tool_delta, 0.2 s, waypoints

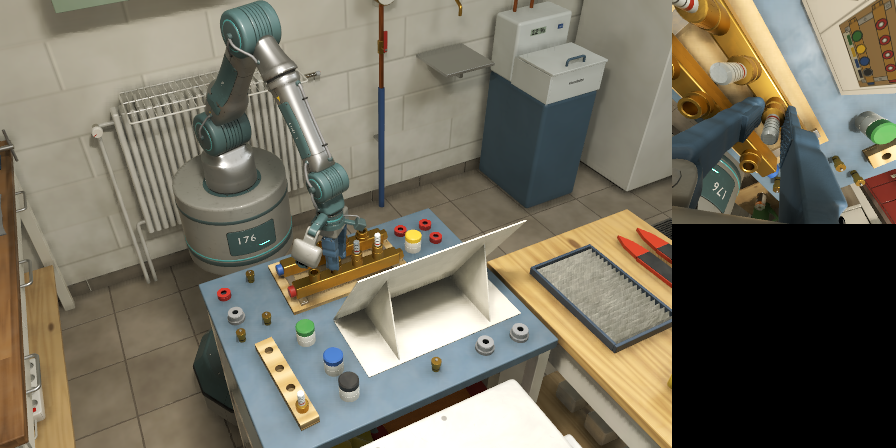R -56 1021 1115, 0 100 0, -39 0 -92, 26. Base. Camera 1973, -3 63 78, 100 5 0

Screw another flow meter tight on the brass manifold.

R497499500500499516489 B500500500
